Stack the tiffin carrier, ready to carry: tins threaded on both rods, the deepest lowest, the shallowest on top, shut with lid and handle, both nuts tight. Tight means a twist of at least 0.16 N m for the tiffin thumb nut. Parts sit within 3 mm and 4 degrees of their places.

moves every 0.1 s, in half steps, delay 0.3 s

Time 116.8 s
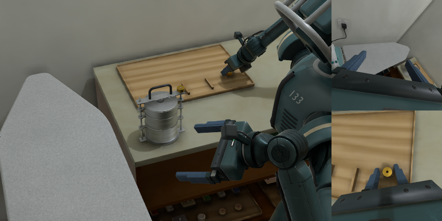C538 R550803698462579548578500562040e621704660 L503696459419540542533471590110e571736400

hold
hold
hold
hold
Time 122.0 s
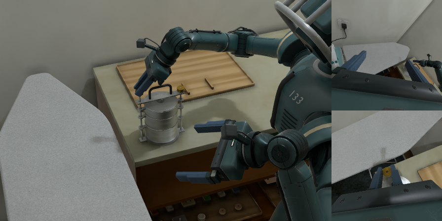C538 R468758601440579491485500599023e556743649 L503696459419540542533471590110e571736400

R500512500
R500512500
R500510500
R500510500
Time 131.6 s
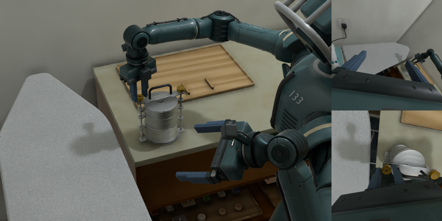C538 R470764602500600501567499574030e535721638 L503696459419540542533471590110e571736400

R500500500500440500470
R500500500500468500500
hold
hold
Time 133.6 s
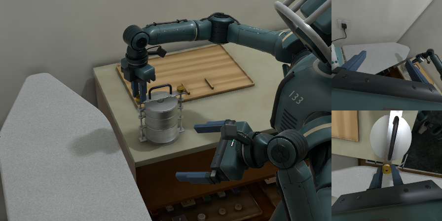C538 R470764602500600501560501420025e535722637 L503696459419540542533471590110e571736400

R501500502500614500500e500502500
R501500502500612500500
R500500500500614500500
R500500500500614500500
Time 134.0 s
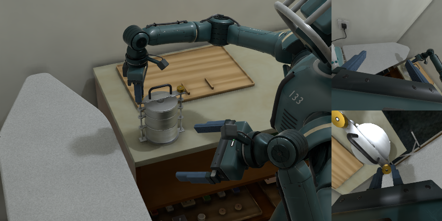C538 R470764602501600501479501402025e535724637 L503696459419540542533471590110e571736400

R500500500500616500500
R500500500501614502500e503504501
R500500500501612502500
R500500500498608501500
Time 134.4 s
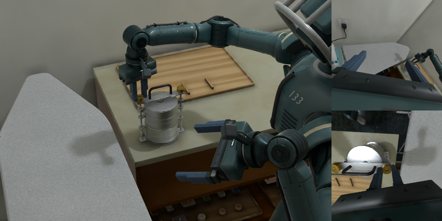C538 R470765602501600501412501452025e535725637 L503696459419540542533471590110e571736400

R500500500498588501500
R500500500501562502515
R500500500501532502505
R500500500500510500500
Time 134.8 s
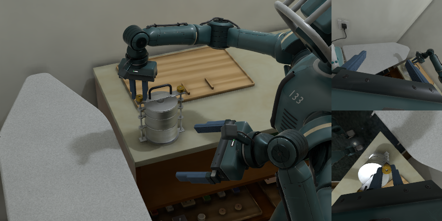C538 R470765602501600501405500530025e535726636 L503696459419540542533472590110e571736400

hold
R500500500500492500500
R500500500500452500500e499490503
R500500500500410500500
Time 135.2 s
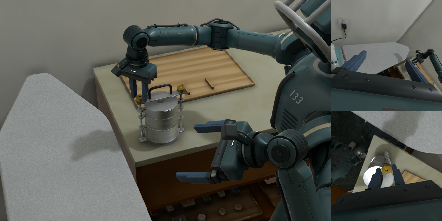C538 R470765602501600501413500550030e535727636 L503696459419540542533471590110e571736400

R500500500500390500500
R500500500500386500500
R500500500500384500500e499488503
R500500500502388499500
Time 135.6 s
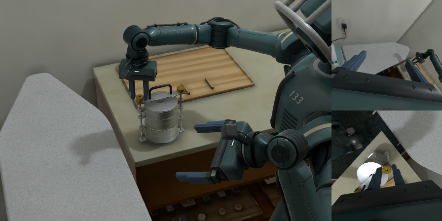C538 R470765602500600501400500507030e535726636 L503696459419540542533471590110e571736400

R500500500502386499500
R500500500500386500500
R500500500499388498500
R500500500502386499500e498488501
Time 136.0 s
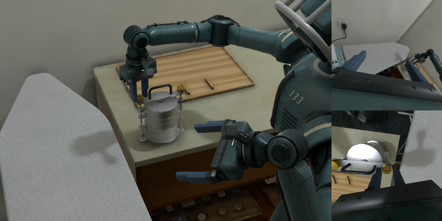C538 R470765602500600502430501429030e535724637 L503696459419540542533471590110e571736400

R499500498500386500500
R500500500500388500500
R500500500500386500500
R500500500502384499500
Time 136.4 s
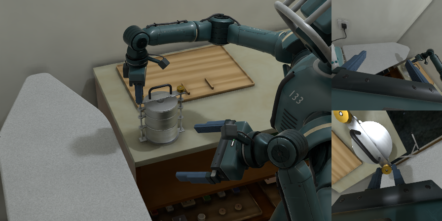C538 R470765602500600502508502400030e535723637 L503696459419540542533471590110e571736400

R500500500502386499500e501490502
R500500500500388500500
R500498500500388500500
R500500500502386499500
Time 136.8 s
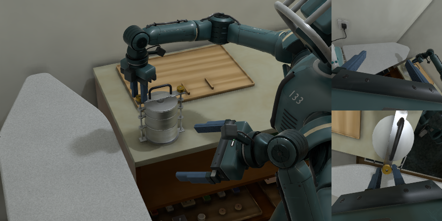C538 R470765602500600502580501441030e535722637 L503696459419540542533471590110e571736400

R500500500502386499500
R500500500500386500500e502490503
R500500500500388500500
R500500500500388500500
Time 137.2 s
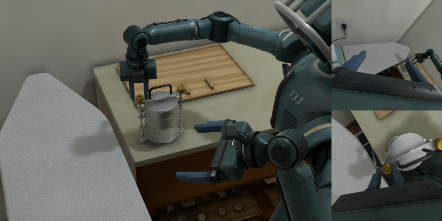C538 R470765602500600502598499522030e535721638 L503696459419540542533471590110e571736400

R500502500500386500500
R500500500500390500500
R500500500500412500500
R500500500500438500470
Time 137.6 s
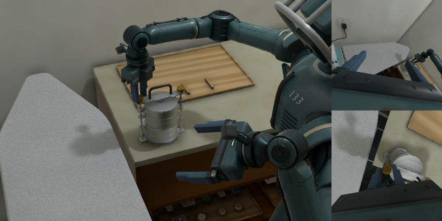C538 R470765602500600501548499587030e535720638 L503696459419540542533471590110e571736400

R500500500500468500500e501492502
hold
hold
hold
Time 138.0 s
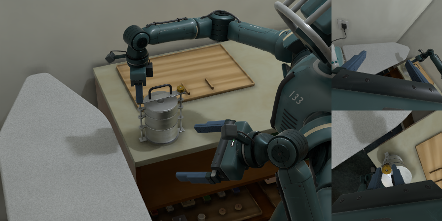C538 R470765602500600501492499600026e535720638 L503696459419540542533471590110e571736400

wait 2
R500500500500546500500
R500500500500594500500
R500500500500612500500
R500500500500614500500
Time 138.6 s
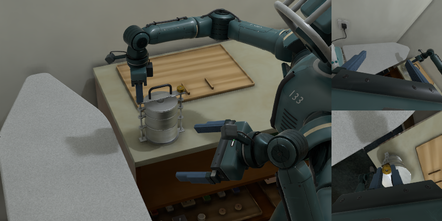C538 R470765602500600501491499600024e535719638 L503696459419540542533471590110e571736400

R500500500500612500500e500498500
R500500500500614500500
R500500500500614500500
R500500500500614500500
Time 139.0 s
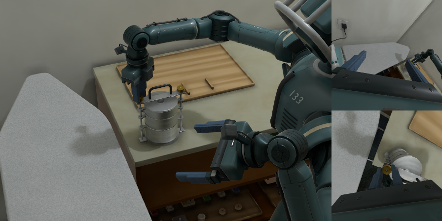C538 R470765602500600501562499578024e535721638 L503696459419540542533471590110e571736400

R500500500500614500500
R500500500500614500500e503504501
R500500500498612501500
R500500500499612503500
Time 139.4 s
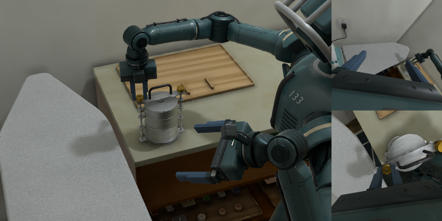C538 R470765602501600501600499504024e535721638 L503696459419540542533471590110e571736400

R500500500500614500500e500502500
R500500500500614500500
R500500500500616500500
R500500500500612500500
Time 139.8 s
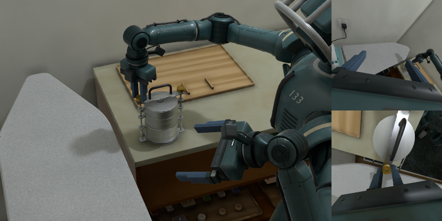C538 R470765602500600501569501427024e535723637 L503696459419540542533472590110e571736400

R500500500500612500500
R500500500500614500500e503504501
R500500500501616502500
R500500500501614502500
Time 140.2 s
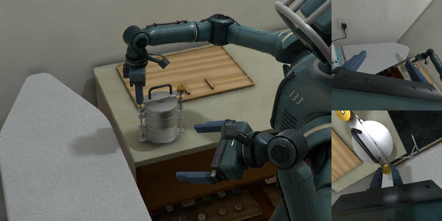C538 R470765602501600501491501400024e535724637 L503696459419540542533471590110e571736400

R500500500498614501500e500504500
R500500500498612501500
R500500500500614500500
R500500500500608500500
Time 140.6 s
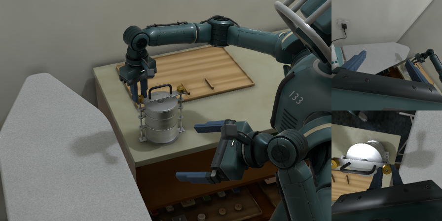C538 R470765602501600502418501443024e535725637 L503696459419540542533471590110e571736400

R500500500501586502500
R500500500501560502515
R500500500500532500506
hold
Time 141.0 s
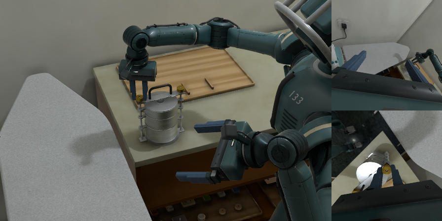C538 R470765602501600501403501523024e534727636 L503696459419540542533471590110e571736400

hold
R500500500500490500500
R500500500500452500500e503490505
R500500500500410500500
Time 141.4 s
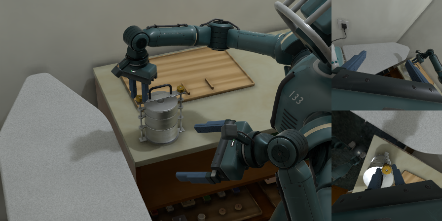C538 R470765602501600502413500549030e534727636 L503696459419540542533471590110e571736400

R500500500500390500500
R500500500500388500500
R500500500500388500500
R500500500500386500500e503488505
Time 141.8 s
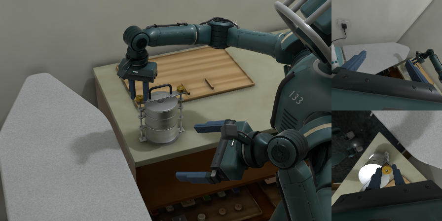C538 R470765602500600502401500516030e535726636 L503696459419540542533471590110e571736400

R500500500502386499500
R501500502502386499500
R500500500499386498500
R500500500500386500500
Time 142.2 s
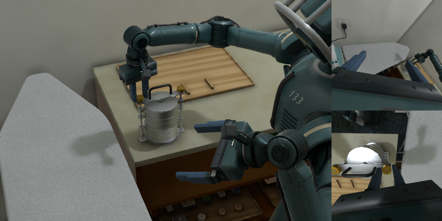C538 R470765602500600501423501436030e535725637 L503696459419540542533471590110e571736400

R500500500500386500500e498490501
R500500500502386499500
R500500500502388499500
R500500500500386500500
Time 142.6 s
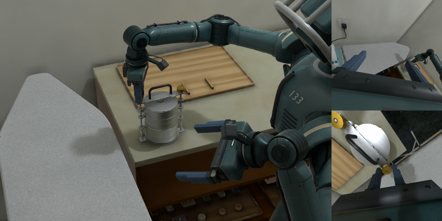C538 R470765602500600501497501400030e535724637 L503696459419540542533471590110e571736400

R500498500500386500500e502490503
R500500500500386500500
R500500500500386500500
R500502500500388500500
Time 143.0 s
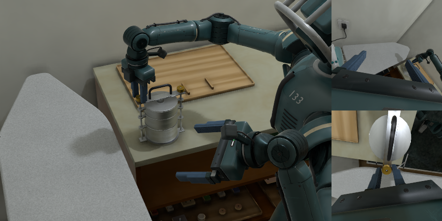C538 R470765602501600501573501432030e535722637 L503696459419540542533471590110e571736400

R500500500502386499500
R500500500502386499500e501488502
R500500500500386500500
R500498500500384500500
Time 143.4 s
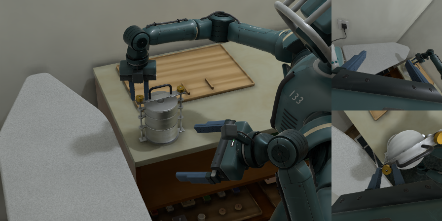C538 R470765602500600501599500510030e535721638 L503696459419540542533471590110e571736400

R500500500500386500500
R499500498500390500500
R500500500500414500500
R500500500500440500470
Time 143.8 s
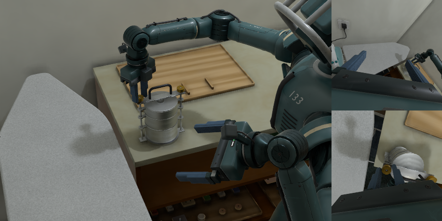C538 R470765602500600501557499582030e535720638 L503696459419540542533471590110e571736400

R500500500500468500500
hold
hold
R500500500500548500500e500496500
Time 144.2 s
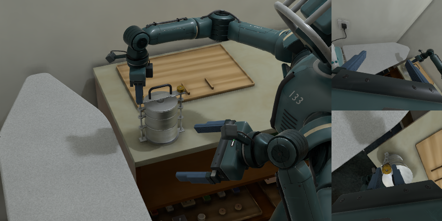C538 R470765602500600501495499600026e535720638 L503696459419540542533471590110e571736400

R500500500500594500500
R500500500500612500500
R500500500500612500500
R500500500500612500500e500500500
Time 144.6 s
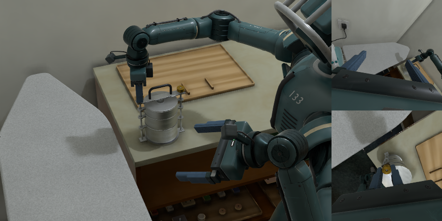C538 R470765602500600501504499600025e535720638 L503696459419540542533471590110e571736400

R500500500500614500500
R500500500500614500500
R500500500500612500500
R500500500500614500500e503504501
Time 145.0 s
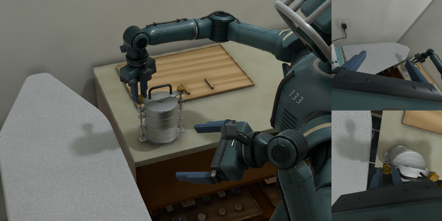C538 R470765602501600501578499563025e535720638 L503696459419540542533472590110e571736400

R500500500501614502500
R501500502501614502500
R501500502498614501500e501504502
R500500500498614501500
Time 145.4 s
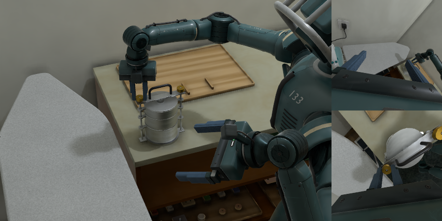C538 R470765602501600501598499482025e535722637 L503696459419540542533471590110e571736400

R500500500500612500500
R500500500500612500500e499504498
R500500500500614500500
R501500502500614500500
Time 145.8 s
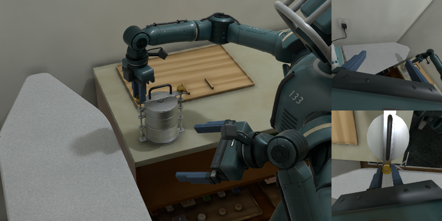C538 R470765602500600501551501414025e535723637 L503696459419540542533471590110e571736400

R500500500500614500500e499504498
R500500500500614500500
R500500500498612501500
R500500500500614500500
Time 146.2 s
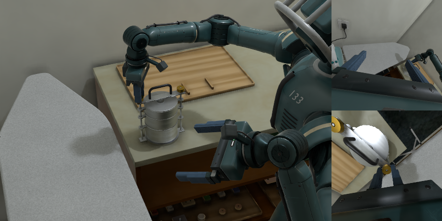C538 R470765602501600501469501405025e535724637 L503696459419540542533471590110e571736400

R500500500501614502500e500502500
R500500500501614502500
R500500500498610501500
R500500500498588501500
